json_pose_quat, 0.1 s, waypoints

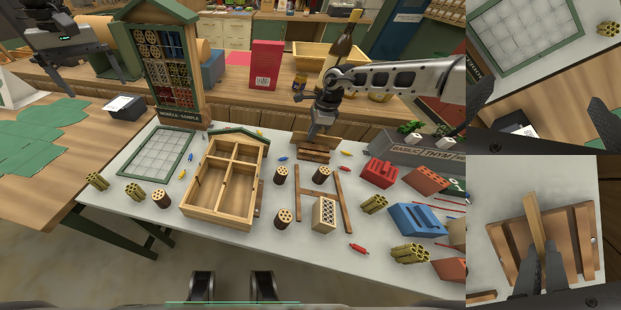R 549 -286 58, 0 0 -100, 97 -23 0, 7. L 532 361 254, 0 -1 -100, -60 80 0, 110. Base. Head 0 49. Camera 118 0 442, 66 0 -75, 0 -100 0
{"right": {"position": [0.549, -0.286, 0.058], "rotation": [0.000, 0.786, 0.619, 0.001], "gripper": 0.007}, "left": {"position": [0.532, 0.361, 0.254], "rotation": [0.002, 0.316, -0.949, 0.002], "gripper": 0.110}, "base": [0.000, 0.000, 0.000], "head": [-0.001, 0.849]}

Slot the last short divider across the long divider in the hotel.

{"right": {"position": [0.549, -0.286, 0.077], "rotation": [0.001, 0.783, 0.622, 0.001], "gripper": 0.000}, "left": {"position": [0.515, 0.354, 0.241], "rotation": [0.001, 0.314, -0.949, 0.001], "gripper": 0.070}, "head": [-0.001, 0.847]}
